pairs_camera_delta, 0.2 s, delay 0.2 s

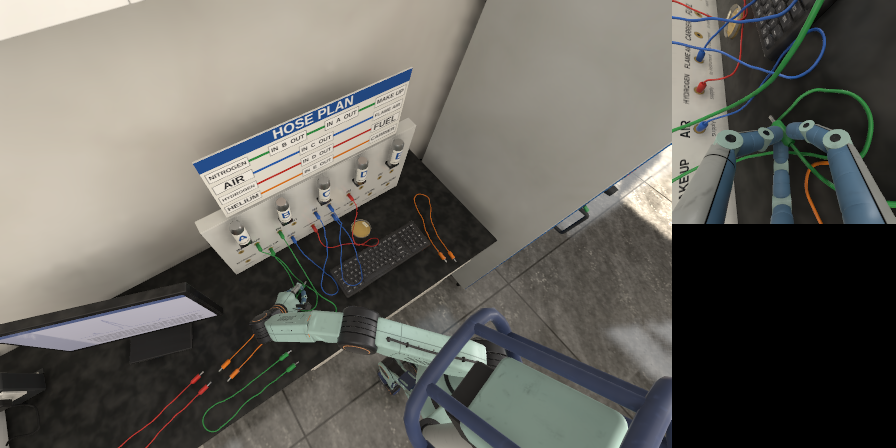R -140 260 1191, 35 -28 90, -31 87 39, 8, tips 0 -10 143, 12 4 145, -14 3 145. Base. Camera 1216, 1 -46 -89

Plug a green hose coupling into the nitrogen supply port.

position x=+0 y=-6 z=-12 rotation rx=+0.0 ry=+0.1 rz=+0.0 grip=-8 thumb thumb_x=+0 thumb_y=+3 thumb_z=-1 index index_x=-11 index_y=-3 index_z=-5 middle middle_x=+13 middle_y=-3 middle_z=-5 | base forward=+0 left=+0 turn_left=+0.0
